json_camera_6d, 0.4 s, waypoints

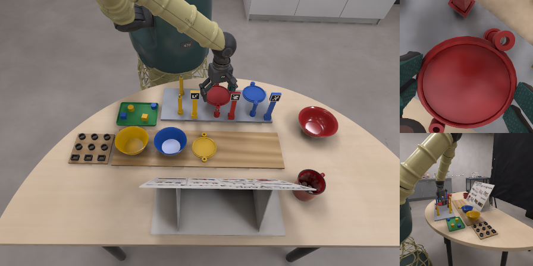R 72 -159 1046, -4 59 81, -95 23 -21, 105. Camera 827, 4 -58 -81
{"arm": {"position": [0.072, -0.159, 1.046], "rotation": [0.304, 0.775, -0.554, -0.952, 0.226, -0.207], "gripper": 0.105}}

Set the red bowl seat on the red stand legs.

{"arm": {"position": [0.071, -0.153, 1.054], "rotation": [0.304, 0.774, -0.555, -0.952, 0.226, -0.207], "gripper": 0.097}}
